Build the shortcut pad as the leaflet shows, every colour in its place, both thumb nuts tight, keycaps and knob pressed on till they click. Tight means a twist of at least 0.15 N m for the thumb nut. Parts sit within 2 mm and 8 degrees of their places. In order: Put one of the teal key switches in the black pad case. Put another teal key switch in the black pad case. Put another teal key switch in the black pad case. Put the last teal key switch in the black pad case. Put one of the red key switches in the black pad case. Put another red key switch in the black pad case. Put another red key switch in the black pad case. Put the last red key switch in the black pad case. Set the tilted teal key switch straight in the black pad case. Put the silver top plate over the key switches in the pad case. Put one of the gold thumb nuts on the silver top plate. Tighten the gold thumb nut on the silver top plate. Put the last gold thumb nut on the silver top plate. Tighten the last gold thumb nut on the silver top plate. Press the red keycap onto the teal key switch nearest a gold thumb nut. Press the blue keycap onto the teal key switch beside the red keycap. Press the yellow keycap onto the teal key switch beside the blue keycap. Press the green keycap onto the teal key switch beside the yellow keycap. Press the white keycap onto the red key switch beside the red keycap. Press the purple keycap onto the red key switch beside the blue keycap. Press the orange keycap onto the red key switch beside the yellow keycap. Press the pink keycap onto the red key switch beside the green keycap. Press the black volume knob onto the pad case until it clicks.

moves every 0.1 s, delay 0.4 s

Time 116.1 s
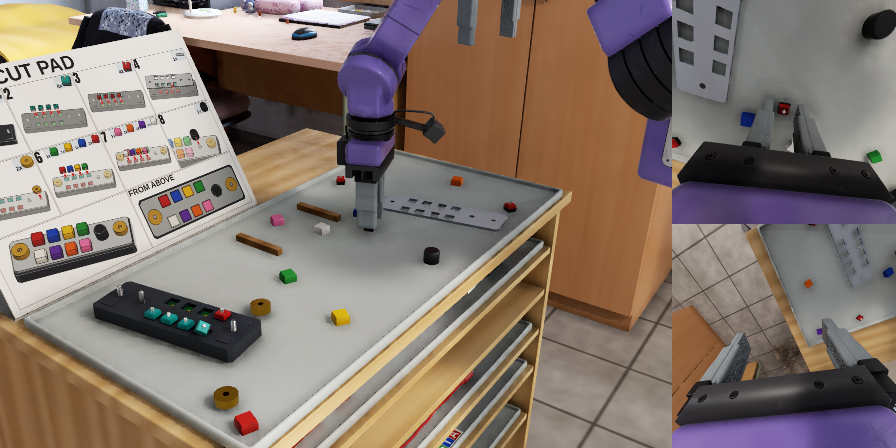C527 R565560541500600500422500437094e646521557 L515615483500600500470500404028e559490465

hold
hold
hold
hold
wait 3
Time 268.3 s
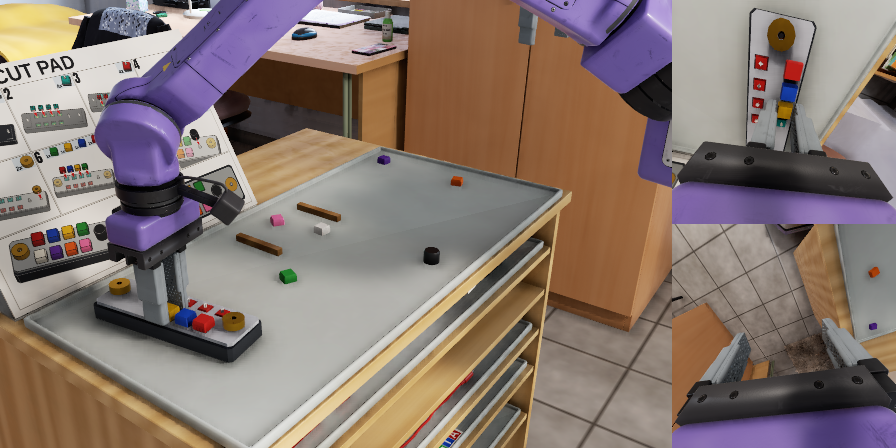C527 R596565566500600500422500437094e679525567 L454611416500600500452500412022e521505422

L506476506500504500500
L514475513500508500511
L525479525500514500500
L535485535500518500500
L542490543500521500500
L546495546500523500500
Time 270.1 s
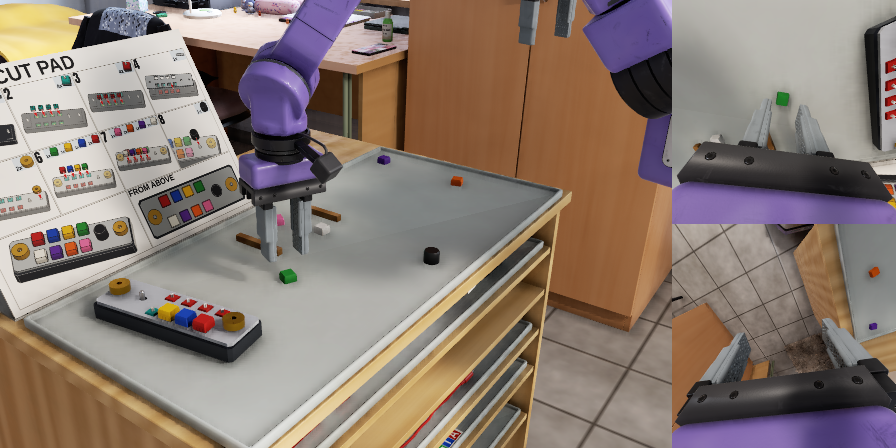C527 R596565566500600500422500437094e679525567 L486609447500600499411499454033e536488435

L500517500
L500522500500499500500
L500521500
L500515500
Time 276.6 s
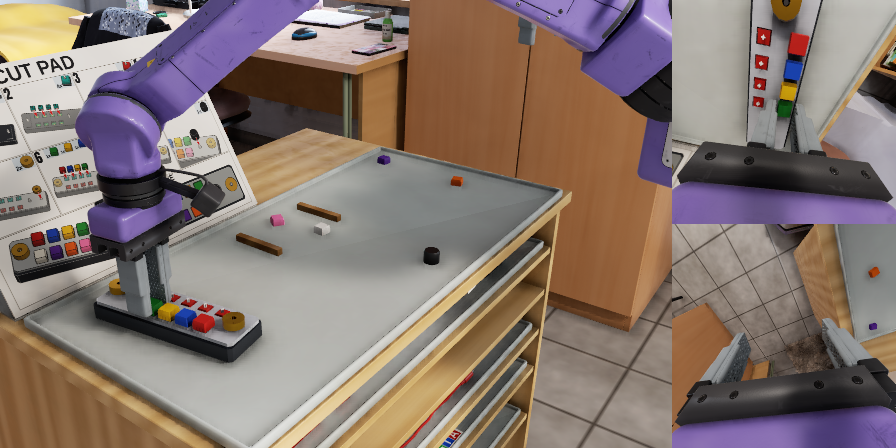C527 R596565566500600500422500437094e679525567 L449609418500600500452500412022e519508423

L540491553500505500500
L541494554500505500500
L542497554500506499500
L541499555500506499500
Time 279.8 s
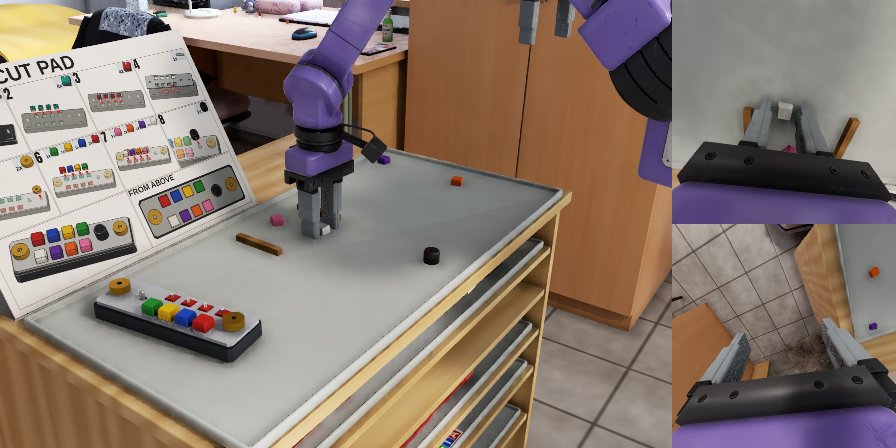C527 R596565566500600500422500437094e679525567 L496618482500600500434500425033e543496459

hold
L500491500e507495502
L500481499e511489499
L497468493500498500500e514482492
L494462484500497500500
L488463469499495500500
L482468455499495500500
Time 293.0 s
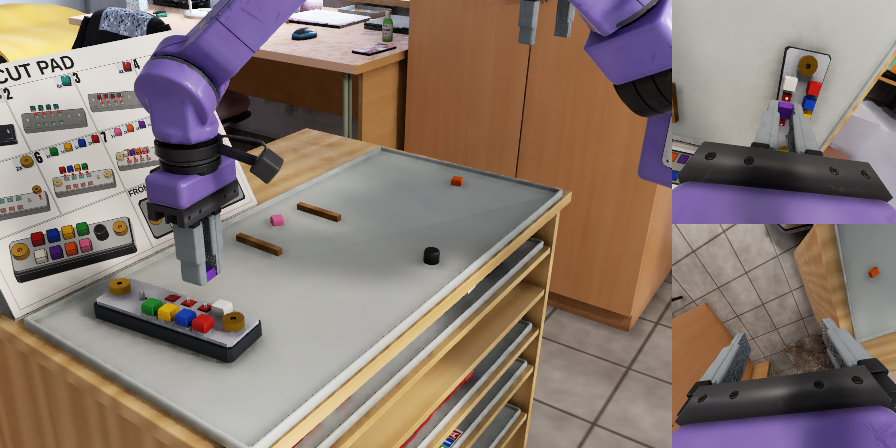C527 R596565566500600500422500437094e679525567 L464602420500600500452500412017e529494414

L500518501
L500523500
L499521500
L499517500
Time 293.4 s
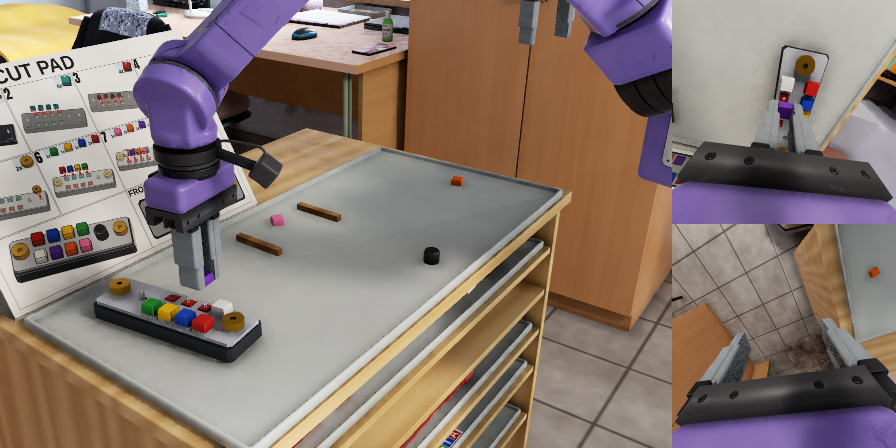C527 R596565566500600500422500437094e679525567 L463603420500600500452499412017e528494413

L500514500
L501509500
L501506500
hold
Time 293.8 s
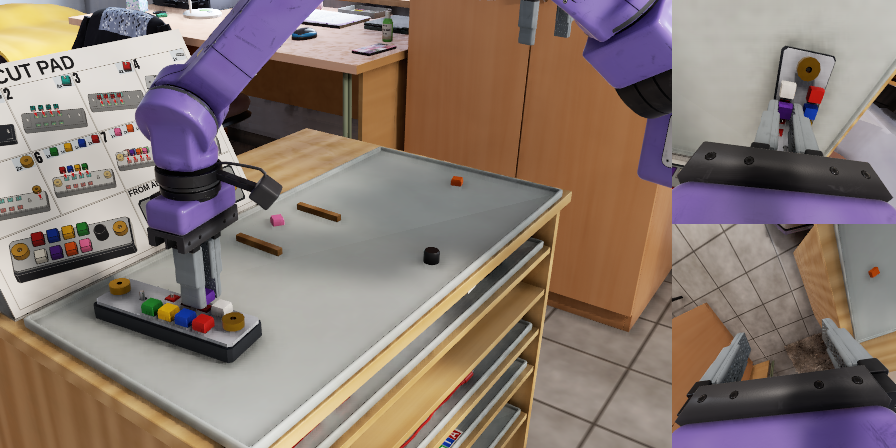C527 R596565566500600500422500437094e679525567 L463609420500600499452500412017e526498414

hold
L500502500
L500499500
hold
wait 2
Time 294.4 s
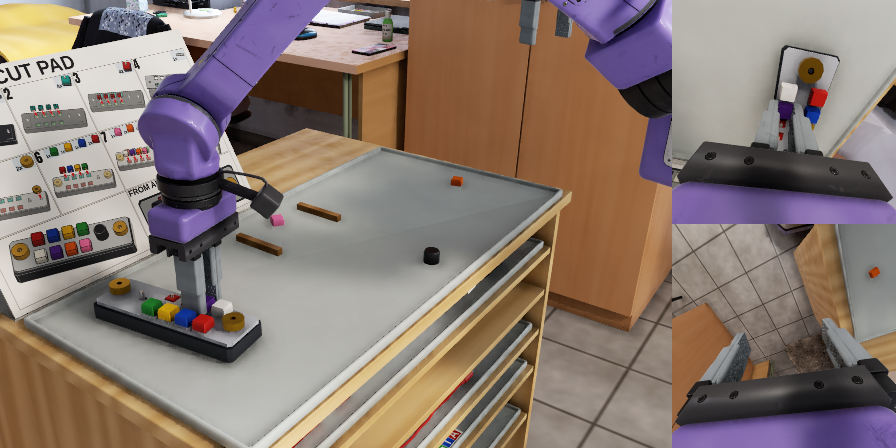C527 R596565566500600500422500437094e679525567 L463611420499600499452499412017e525499414

hold
hold
L501499500500500500514
L501499500500500500505
hold
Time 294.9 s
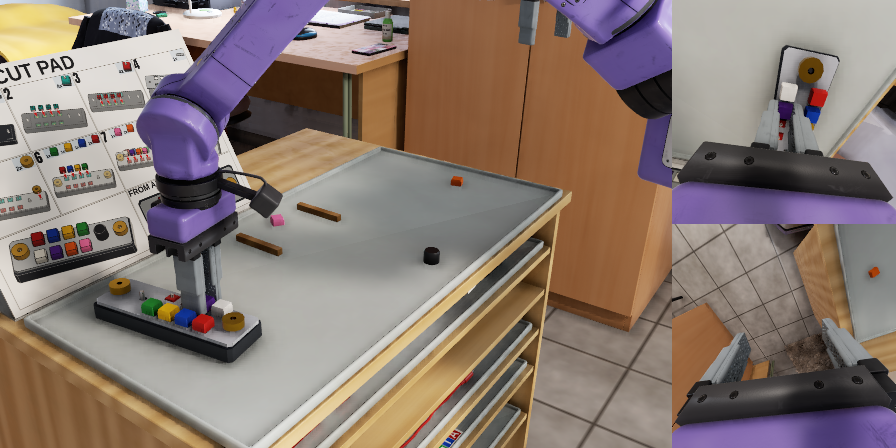C527 R596565566500600500422500437094e679525567 L463611420500600500452500412017e525499414

hold
hold
hold
L500492500
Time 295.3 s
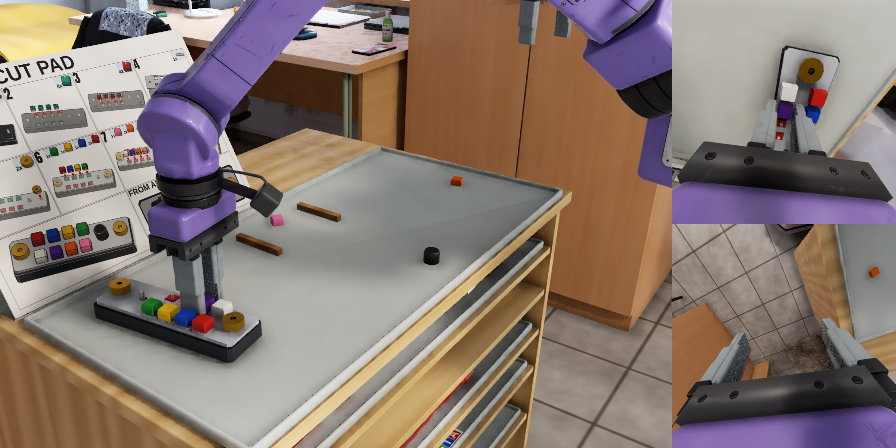C527 R596565566500600500422500437094e679525567 L463611420500600500452500412022e525499414

L500483500
L500470500
L500463500
L500463500
L500470500
L500481500
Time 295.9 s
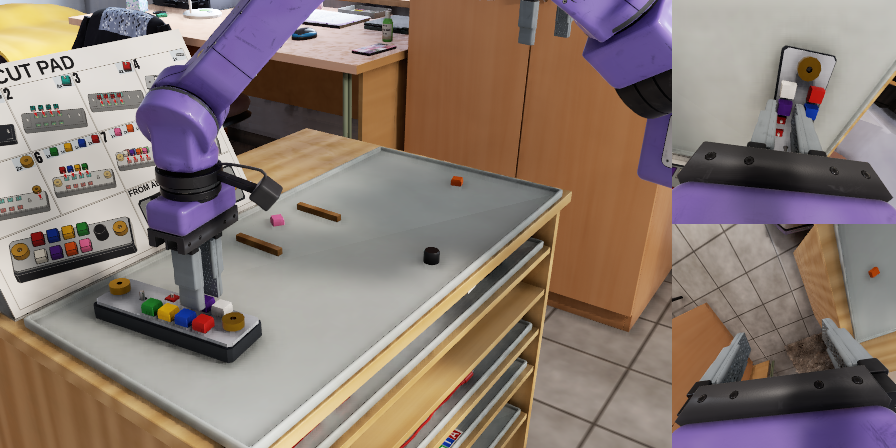C527 R596565566500600500422500437094e679525567 L463608420500600499452500412022e526498414

hold
hold
hold
hold
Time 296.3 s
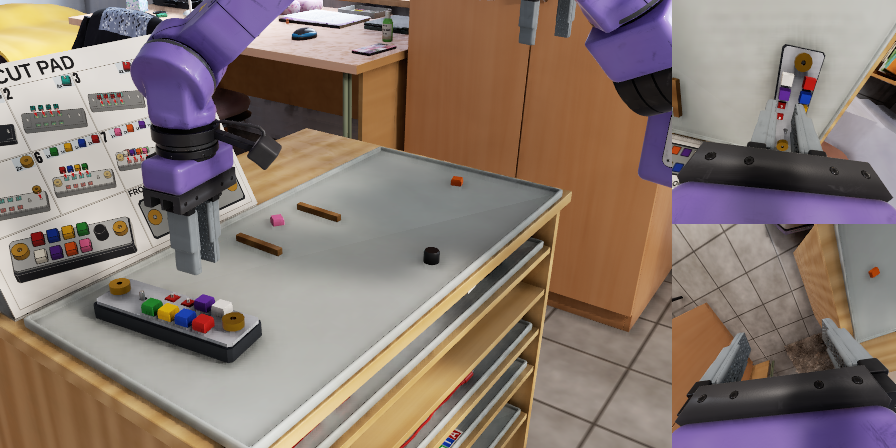C527 R596565566500600500422500437094e679525567 L463597420500600500452499412022e530492413

B500500505
B500500519
L500500499 B500500538
R498500498 B500500552
L500501497 B500500554
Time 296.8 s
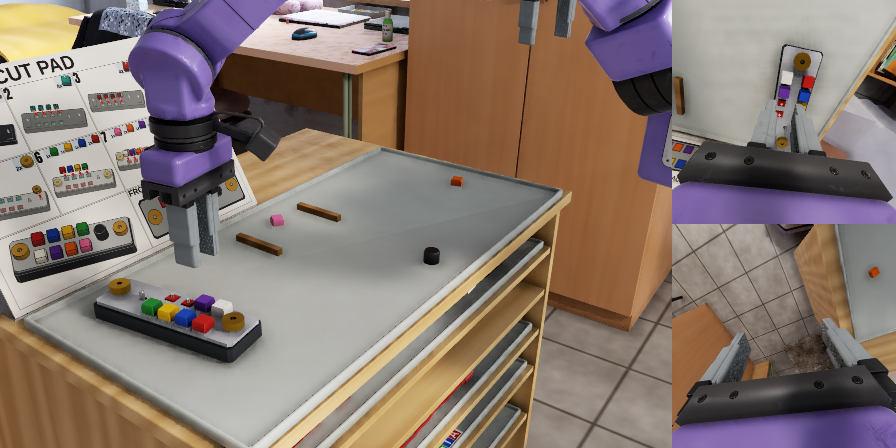C527 R596565566500600500422500437094e679525567 L463595420500600500452500412022e531491413

B500500545
B500500526
R502500502 L501499502
R502500503 L500499504
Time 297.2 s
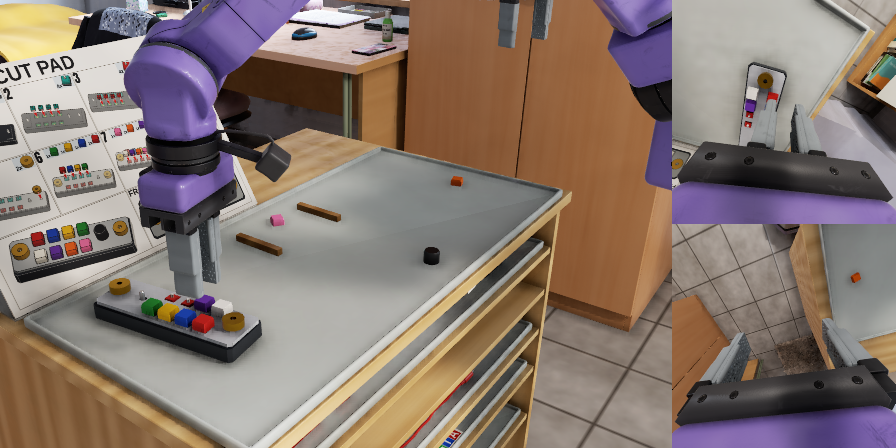C527 R583565560500600500429500429094e667525570 L467595400500600499462499407022e534491404

hold
hold
L500500499
hold
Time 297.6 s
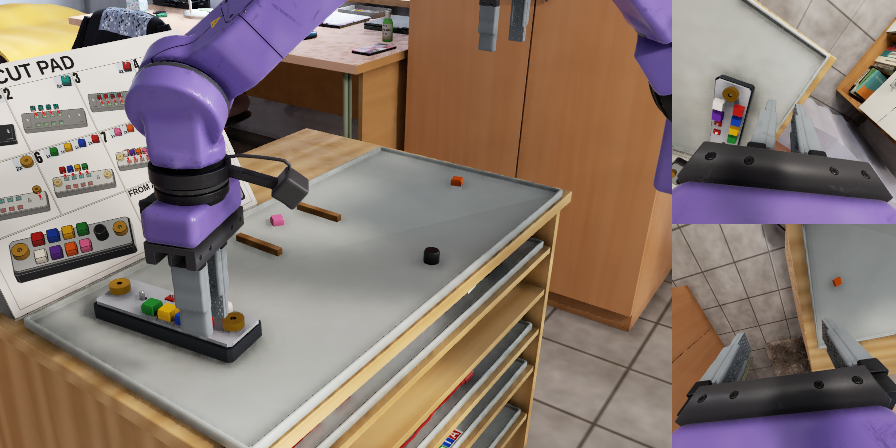C527 R575565556500600500434500425094e656525571 L471595388500600500469500405022e538491394

hold
hold
hold
hold
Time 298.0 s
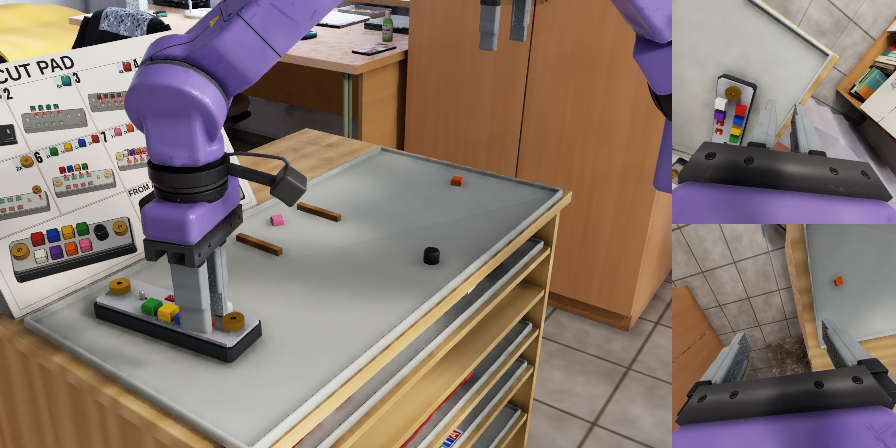C527 R575565556500600500434500425094e657525571 L470596389500600500469500405022e538491394

R505502505500505500500 L506500509
R511504512500510500500 L512500520500500500511
R518507521500518500500 L522500536
R522508526500524500500 L529499548500501500500
R525509529500528500500 L535499558
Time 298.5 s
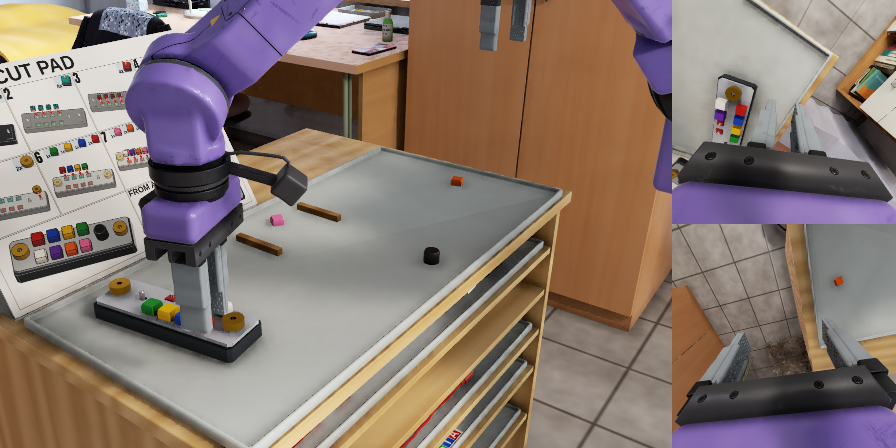C527 R575565556500600500434500425094e657525571 L470595389500600500468500405022e538491394

R525509529500529500500 L537499562
R522508526500526500500 L539500564
R518507521500522500500 L539500564500501500500
R511504513500514500500 L539500564
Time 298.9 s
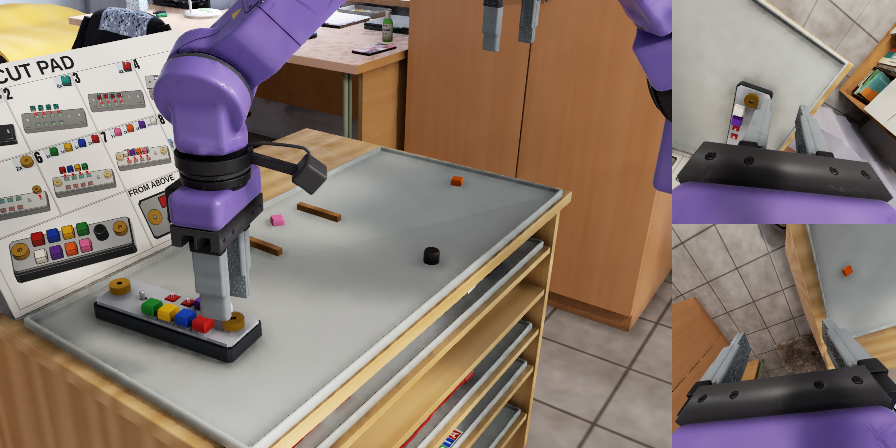C527 R580567561500600500423500436094e662527572 L476596398500600499468499405033e541487399

R506502507 L539500564
L539501564501501499500
L539501564
L539501565501502499500
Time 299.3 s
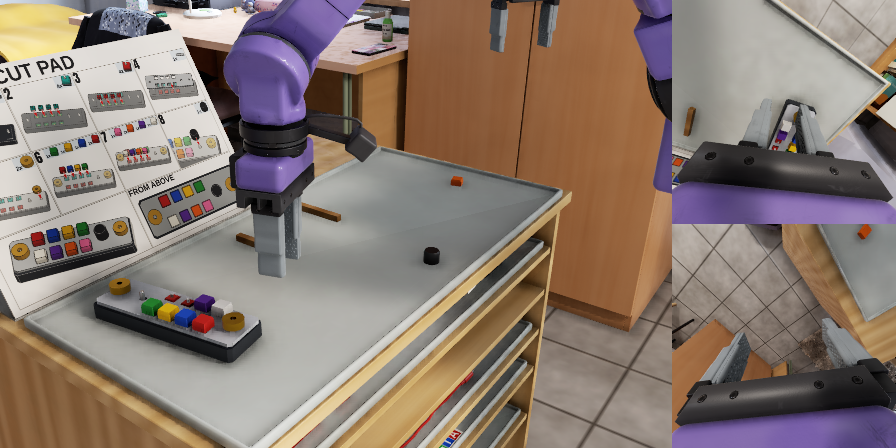C527 R587570570500600500408500462094e670529573 L488595418500600499468499405033e547481410

L539500565
L539500565
L539500565
L539500566501501500500
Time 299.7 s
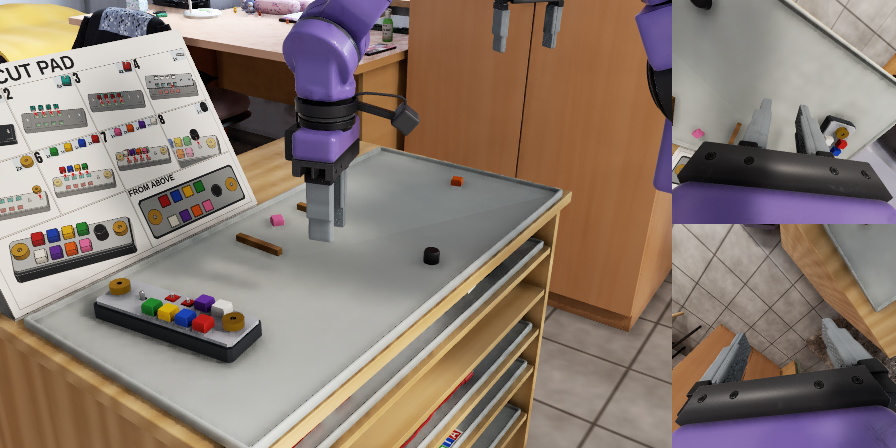C527 R589570571500600500405500468094e671530574 L501596439499600499467499406033e554478422

L539500566
L539500566
L539500565501501499500
L539500566e511509523
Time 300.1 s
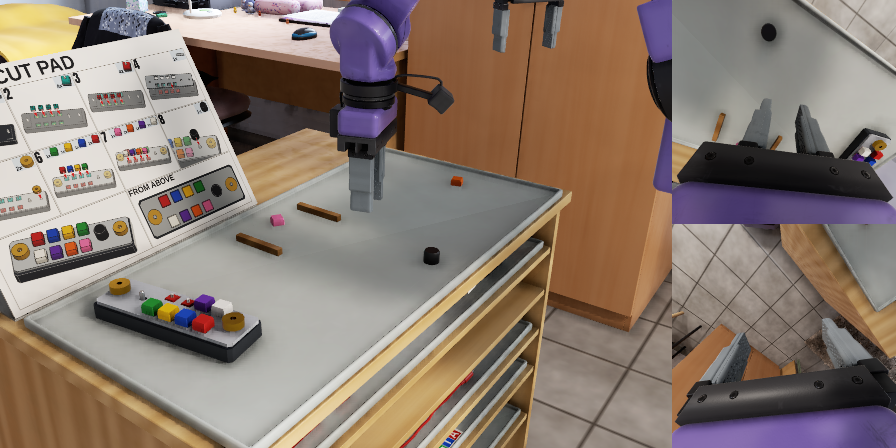C527 R589570571500600500405500468094e671530573 L514596459500600499465499406033e562478433

L539500566501501499500e502510518
L538501566e494512516
L538503566501502500500e490516517
L538507566e488520521
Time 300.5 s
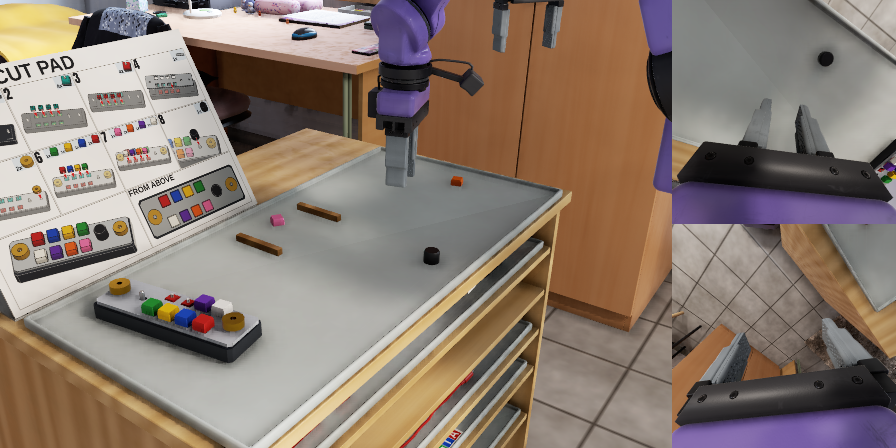C527 R589570571500600500405500468094e671530573 L526596480499600499465499406033e570479443

L538511564e486525524
L535519560e483531528
L531526553e482536528
L522531538e482534523
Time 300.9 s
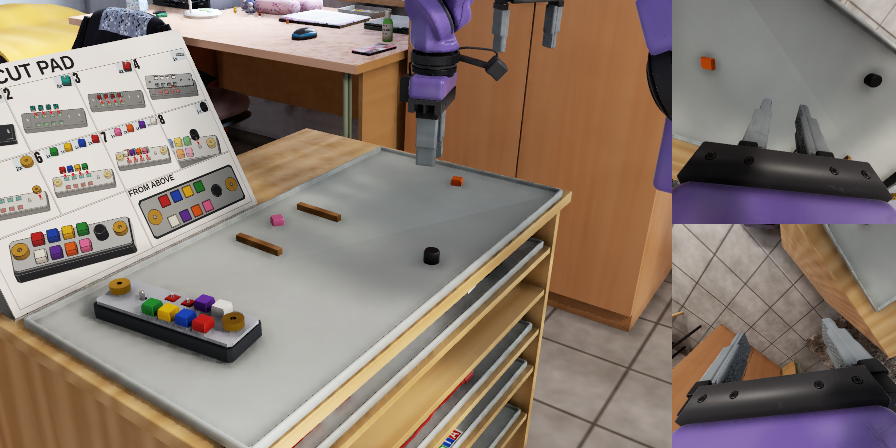C527 R589570571500600500405500468094e671530574 L539596500500600499464499407033e570483449

L513530523e484529516
R500500499 L505521510
L501510504501501500500
hold
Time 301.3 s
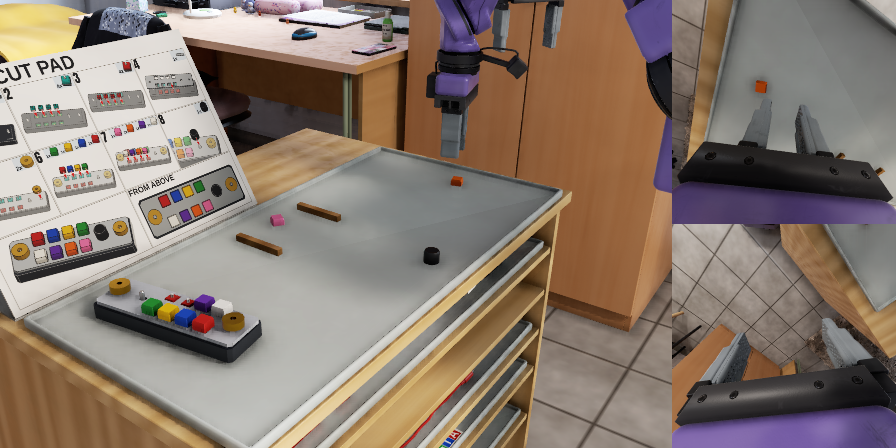C527 R589570571500600500405500468094e671530574 L551602520499600499463499407033e566492458

hold
L499500500
hold
hold
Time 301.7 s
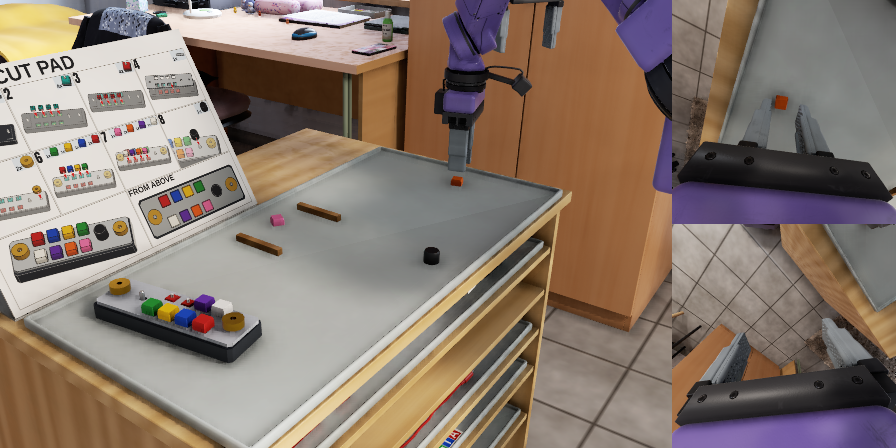C527 R589570571500600500405500468094e671530574 L554610525500600499463499407033e562500462

hold
hold
L499500500
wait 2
L498508502e493507502
L497516504e488514504
L497522504
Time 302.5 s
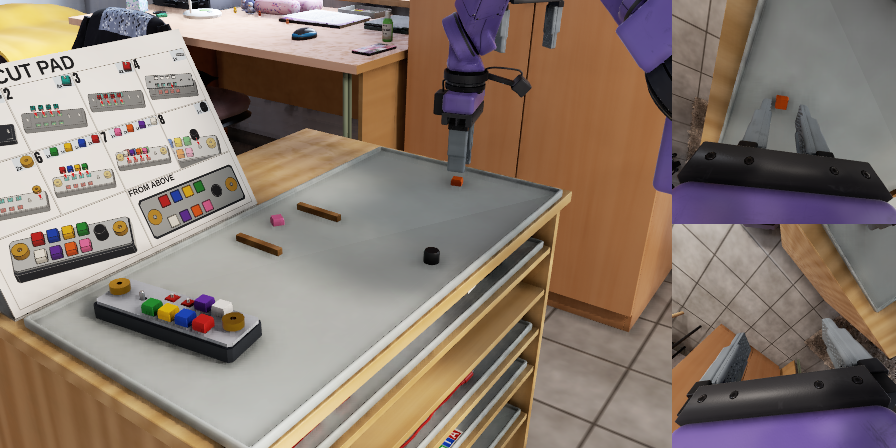C527 R589570571500600500405500468094e671530574 L554610526500600500462500408033e562500462

L498522502
L499515501501499500500
hold
hold
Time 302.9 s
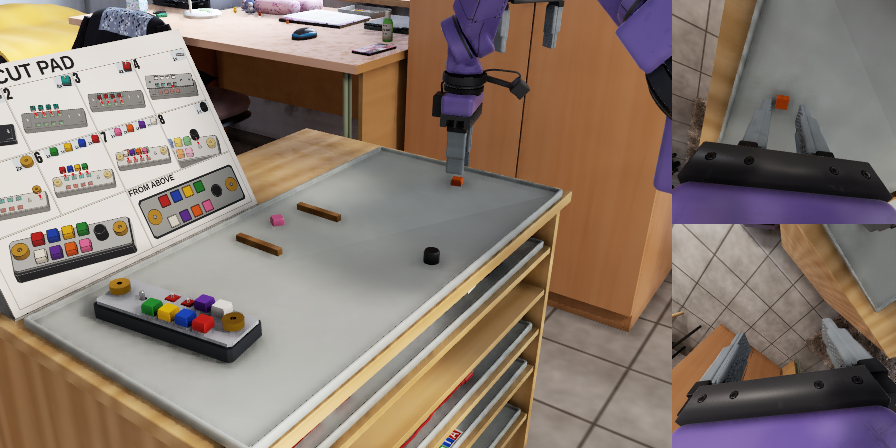C527 R589570571500600500405500468094e671530574 L554611526500600500462500408033e560502463

hold
hold
L500500500500500500467
hold
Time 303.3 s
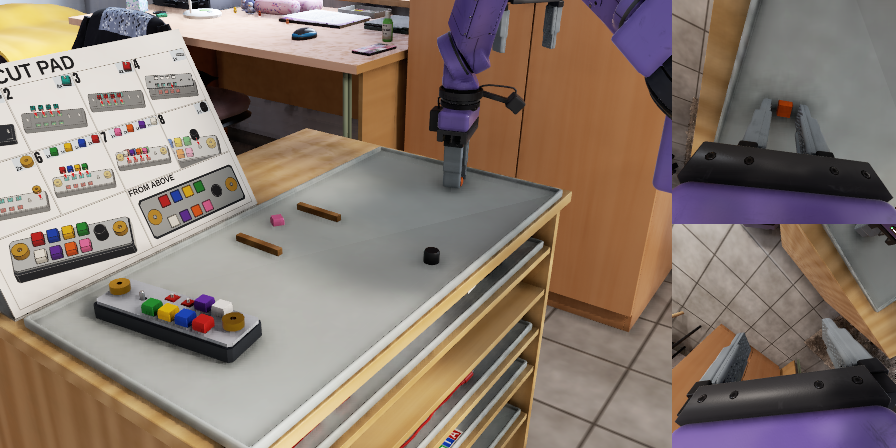C527 R589570571500600500405500468094e671530574 L553617527500600500463500407033e558506465

hold
hold
hold
hold
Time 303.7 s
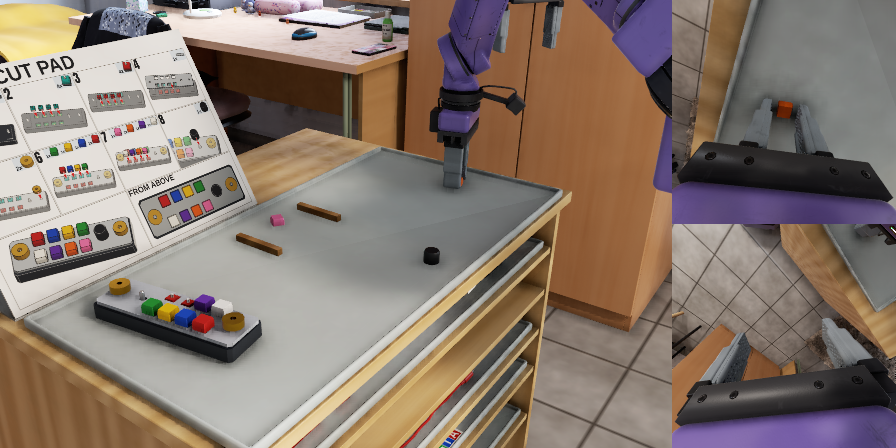C527 R589570571500600500405500468094e671530574 L553617527500600500463500407018e558506465

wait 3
L501500500
hold
hold
L500490500
L499480499
L494466494500501500500
L488459486
L477458474
L468464463499501499500
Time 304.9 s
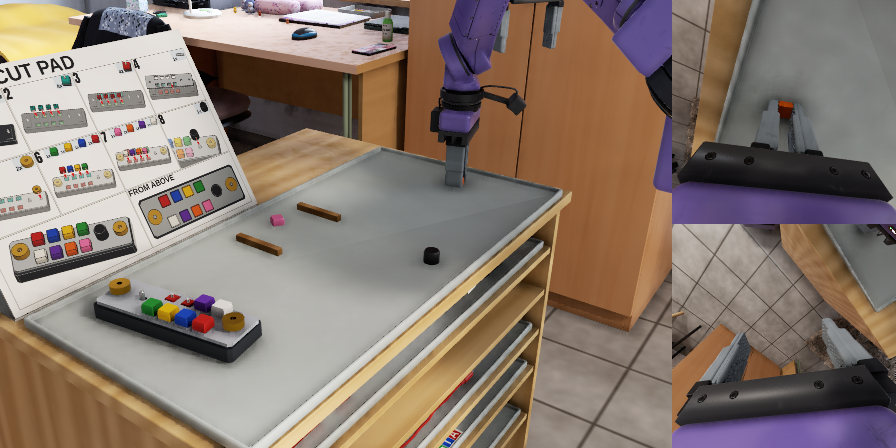C527 R589570571500600500405500468094e671530574 L553617527500600500463500407017e559505465

L460473454499502499500e478477457
L456482450e475482455
L454489447499502500500e475487455
L453493446
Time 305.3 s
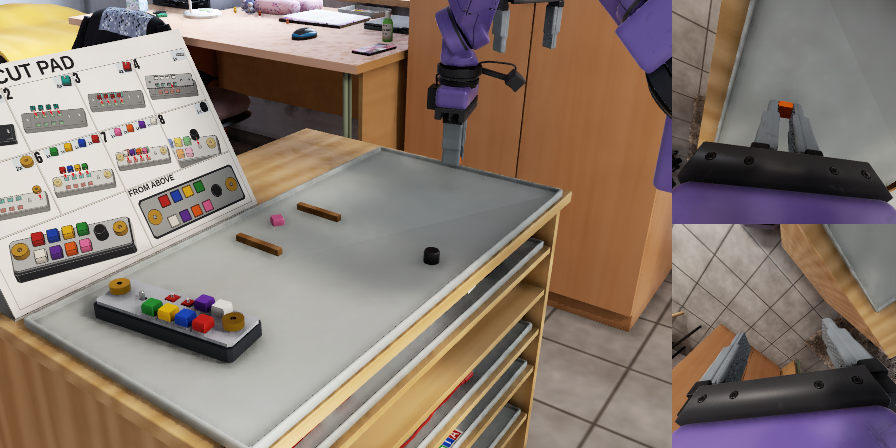C527 R589570571500600500405500468094e671530574 L550605523500600501462501408017e558497458

L452496446500502500500
L452499446
L452500446
L453501446499501500500e482501459
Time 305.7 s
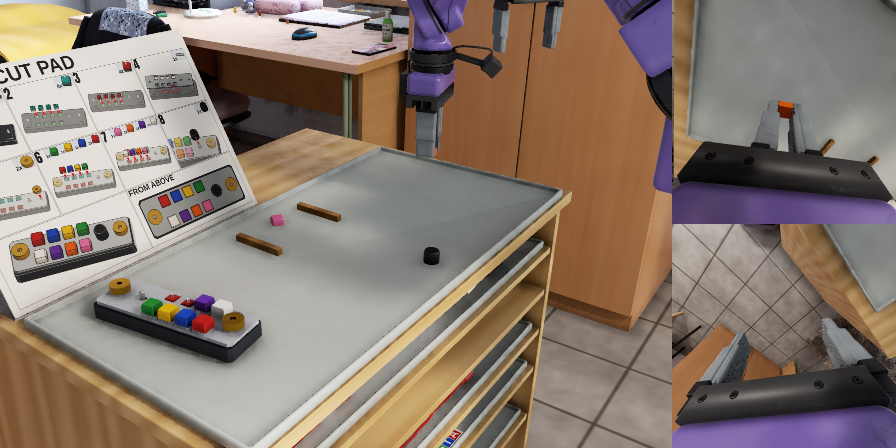C527 R589570571500600500405500468094e671530574 L537598509500600501460501408017e550491444

L453501446499502501500e482504458
L453501446
L453500446
L453500446499501500500
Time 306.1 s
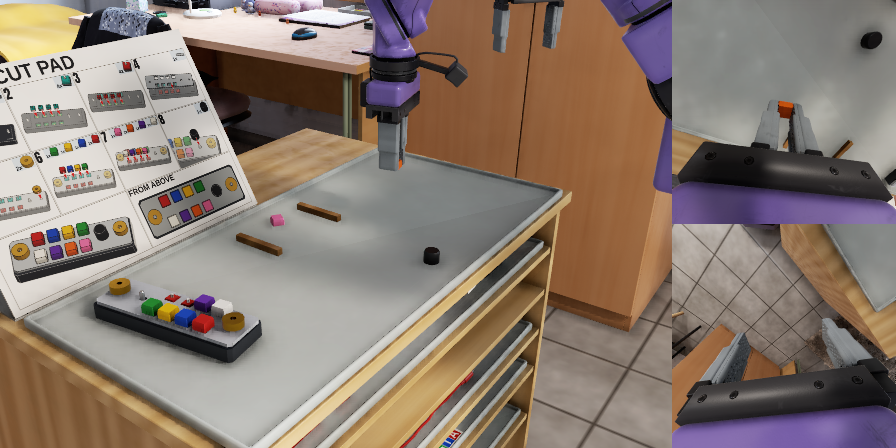C527 R589570571500600500405500468094e671530573 L521597492501600501459501409017e543489430

L453500446499502500500
L453500447e488514462
L453501446
L453501446500501500500
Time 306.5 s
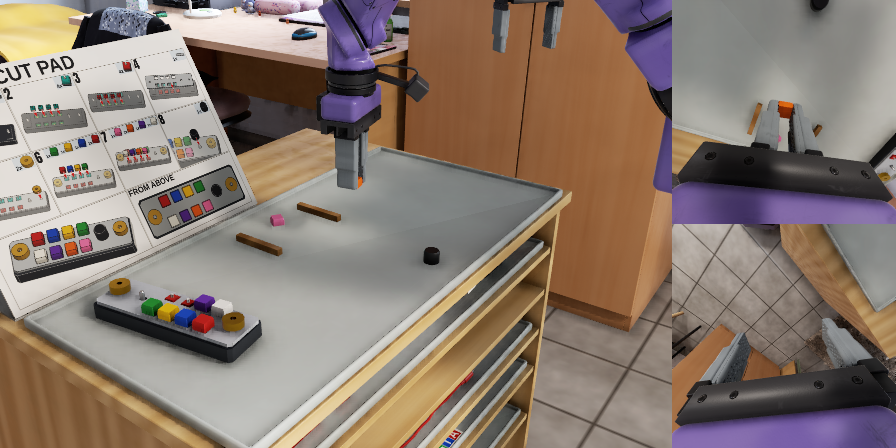C527 R589570571500600500405500468094e671530574 L506597475500600501457501410017e538490417

L453501446500502500500
L452501447
L453503447499502501500e491522475
L453504447e490524478
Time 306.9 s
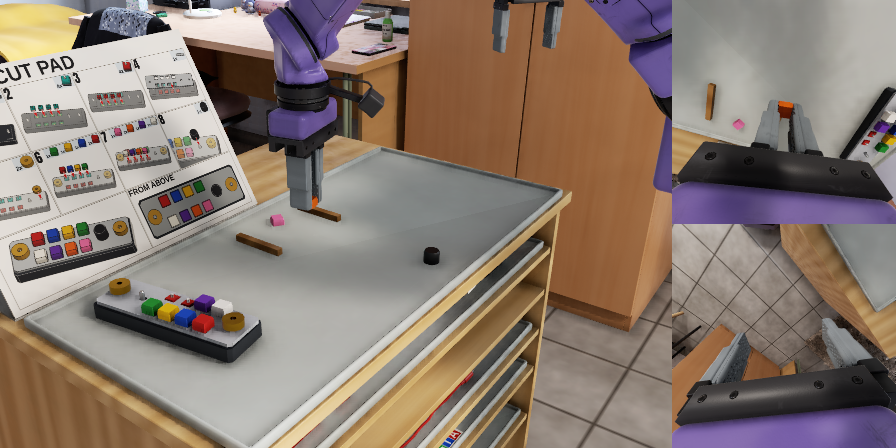C527 R589570571500600500405500468094e671530574 L490597458500600500455501411017e534494404

L456507449499501501500
L459509453
L469512465500501500500
L480514477
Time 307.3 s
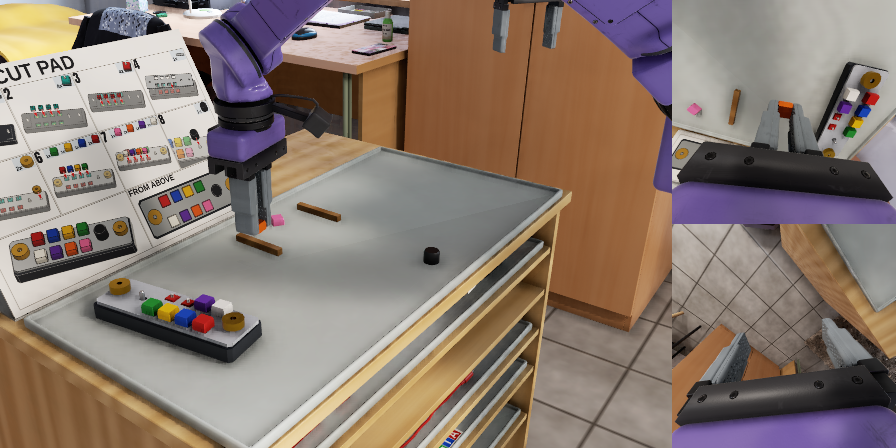C527 R589570571500600500405500468094e671530574 L475597441501600501454501411017e531500395

L490511489
hold
hold
hold
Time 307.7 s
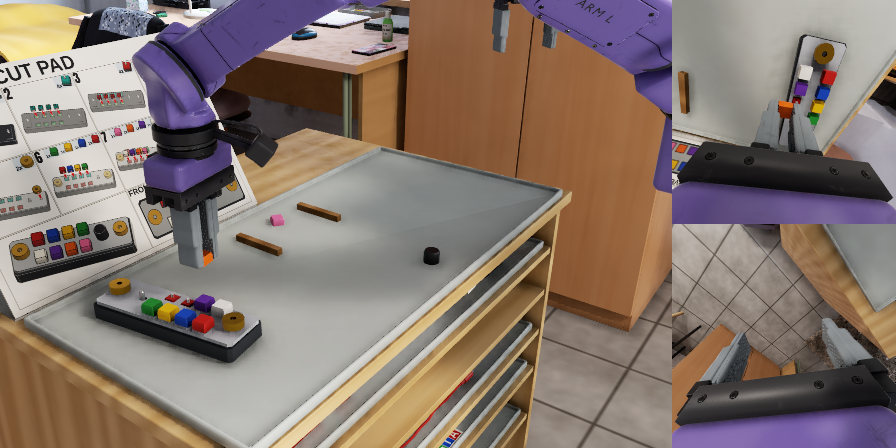C527 R589570571500600500405500468094e671530574 L461600426501600500453501412017e527508390

L499509501
L498517501
L498522501
L498520501500500501500
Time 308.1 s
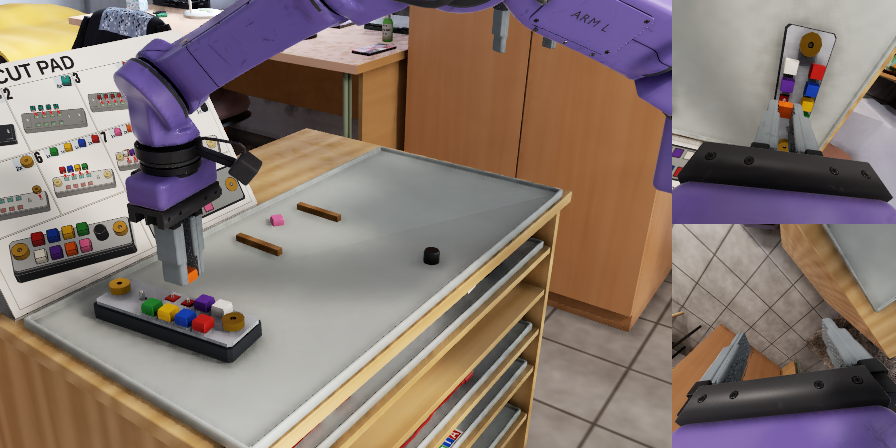C527 R589570571500600500405500468094e671530574 L458603423500600500452501412017e526511390

L500516501
L500513500
L501509500
hold
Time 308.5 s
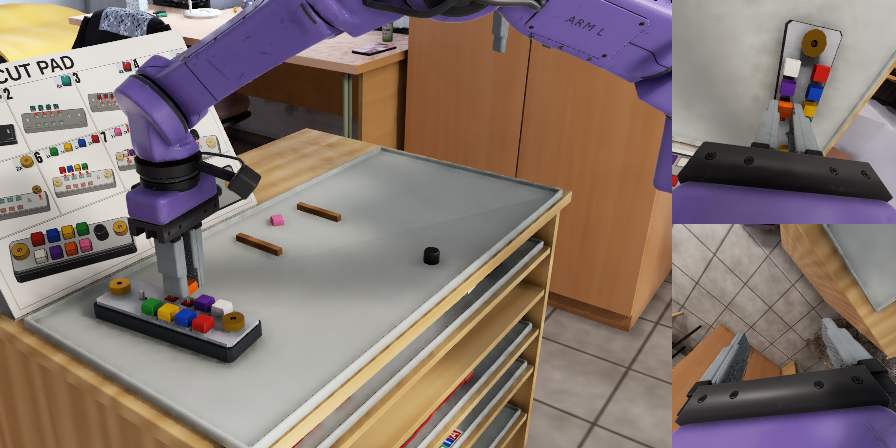C527 R589570571500600500405500468094e671530574 L458608423501600500452501412017e525513391

hold
hold
L500502500
L500500500
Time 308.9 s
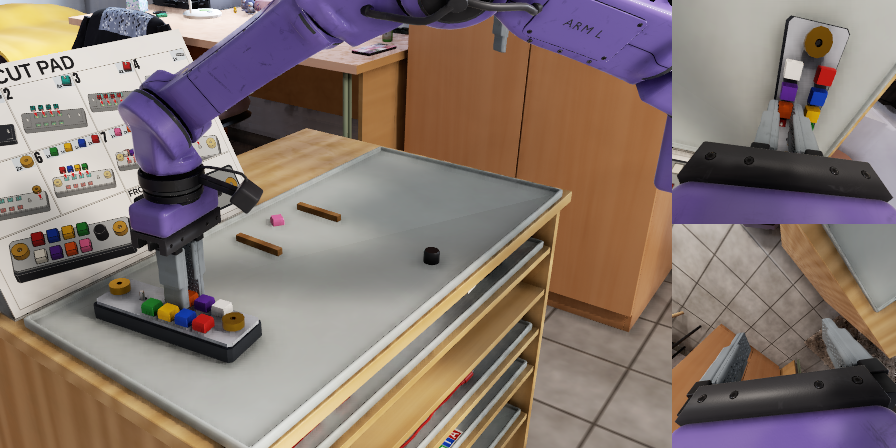C527 R589570571500600500405500468094e671530574 L458611423499600500452500412017e524514392

L500499500
hold
hold
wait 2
L500499500500500500515
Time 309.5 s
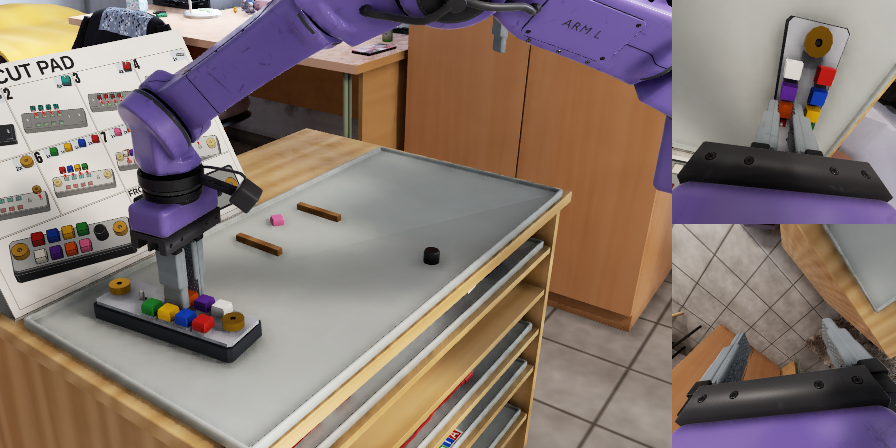C527 R589570571500600500405500468094e671530574 L458611423500600500452500412017e524514392

L500499500500500500505
hold
hold
hold
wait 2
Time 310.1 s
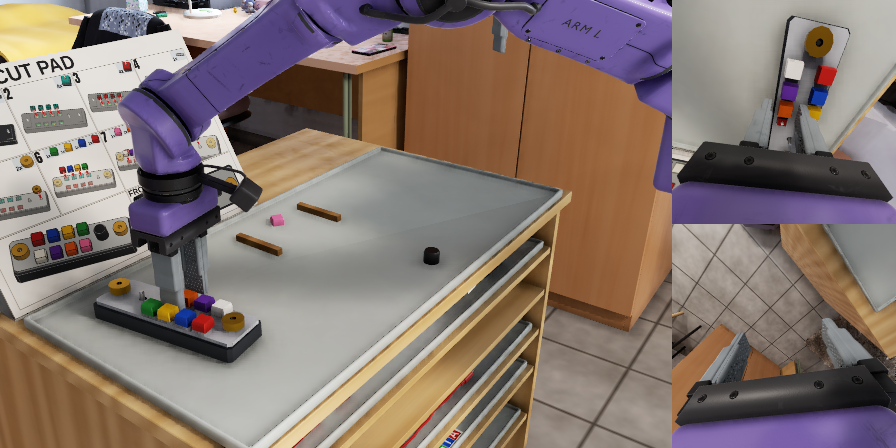C527 R589570571500600500405500468094e671530573 L458610423500600500452500412027e524514392

L501491500e502498496
L501483502e504494495
L503477510500504500500
L507476521500508500511
L512479537500513500500
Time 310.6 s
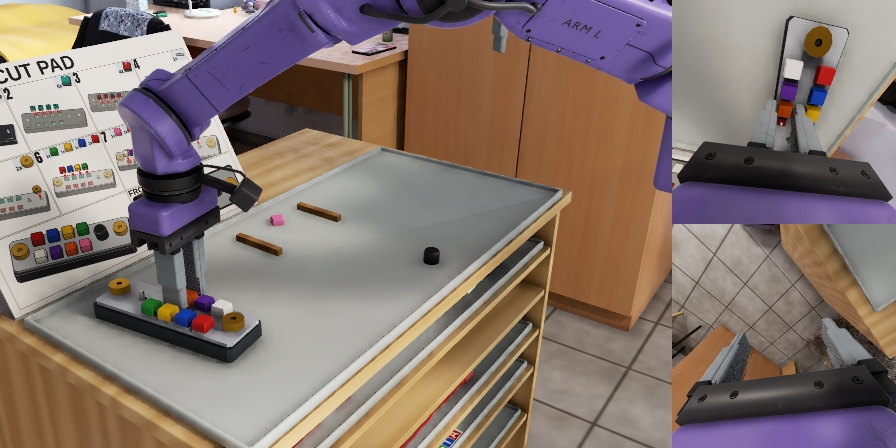C527 R589570571500600500405500468094e671530574 L458610423500600500452500412022e524514392

L517484551500516500500
L519489560500518500500
L521493565500519500500e497494530
L521496566500520500500e497497532
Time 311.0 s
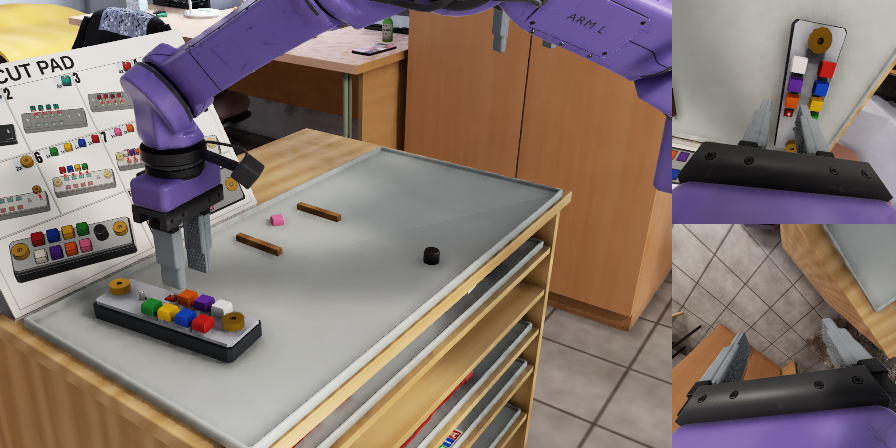C527 R589570571500600500405500468094e671530574 L459604427500600500448500415033e525511391

L522498566500520500500e497500534
L522500566500520500500
L522502566500520500500
L522505566501520500500
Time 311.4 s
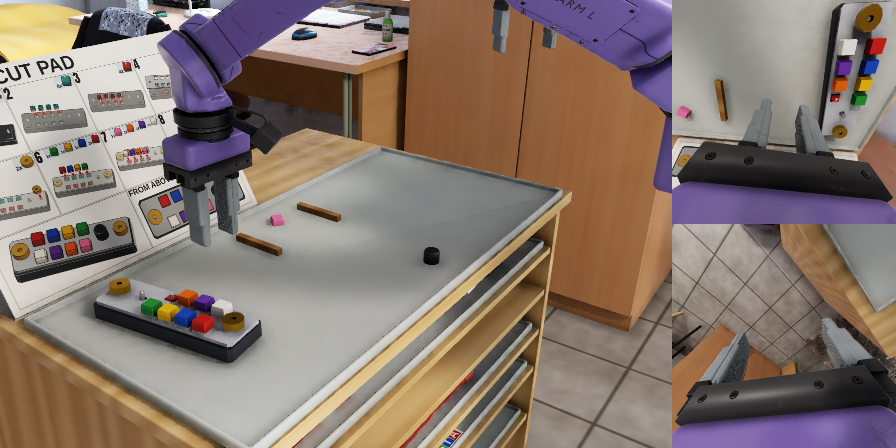C527 R589570571500600500405500468094e671530574 L465600446500600500432500427033e525508399

L521509565501520500500
L520514560501519500500
L517519553501517500500
L512523538500514500500
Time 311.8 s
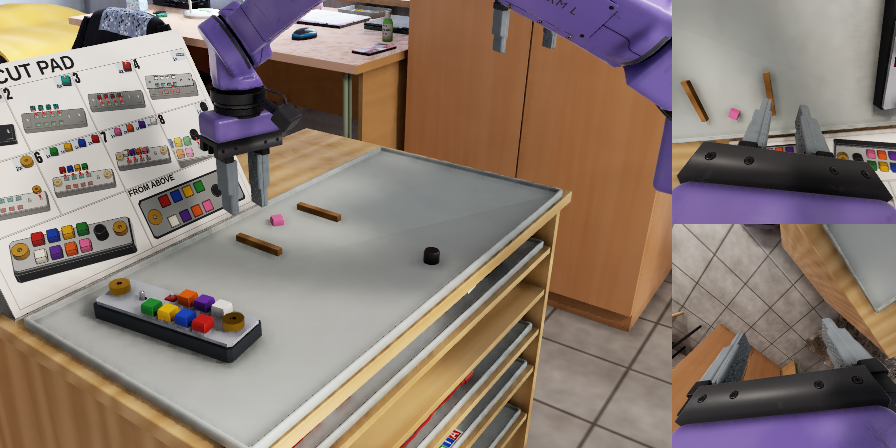C527 R589570571500600500405500468094e671530573 L472600467500600499417499444033e525508411

L507523523500510500500
L503517510
L501509503501503500500
hold
